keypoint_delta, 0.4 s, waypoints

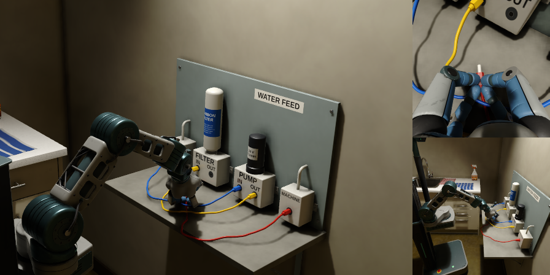R -31 823 1661, 12 77 63, 59 46 -67, 10, tips 0 -16 153, 12 0 152, 0 13 152, -14 0 152. Base. Camera 1698, 1 34 94, 100 -4 0

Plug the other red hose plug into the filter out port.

R500501496505504494494496507t500530479i460500464m500457458r543500459 B500500500
